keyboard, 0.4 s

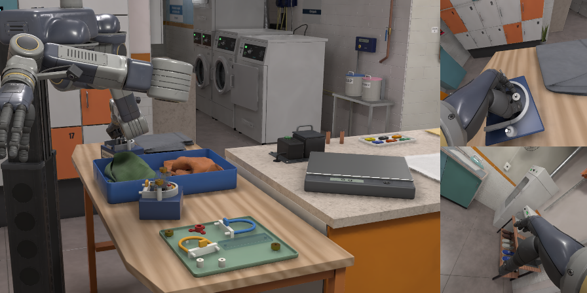R -362 274 971, 0 94 -34, 13 -34 -93, 96, tips 15 -12 123, 21 106 124, 4 106 125, -13 107 122, -28 104 102. L -406 605 2376, 31 91 29, 68 0 -73, 13, tips 16 -27 124, 16 -65 125, 6 -45 63, -10 -43 56, -22 -42 51. Base. Camera 699, 0 26 97, 100 -1 0

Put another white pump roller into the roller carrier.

L> d2 r14 z4 thumb -1 1 0 index -1 -2 0 middle 0 1 5 ring 0 0 5 little 1 3 6
